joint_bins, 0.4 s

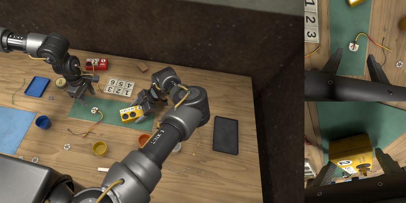R joints 82 28 -116 70 -50 40 16, 525 -190 27, -33 52 -79, -85 -53 0, 84. L joints 91 9 -100 95 -70 3 -99, 489 10 131, -3 -18 -98, -100 10 1, 54. Torso joints 783. Base. Camera 95 -359 898, 50 10 -86, 24 -97 3

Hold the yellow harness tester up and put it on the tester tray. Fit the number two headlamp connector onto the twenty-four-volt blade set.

119 121 121 97 133 172 113 194 129 90 88 100 129 128 129 125 128 128 128 128
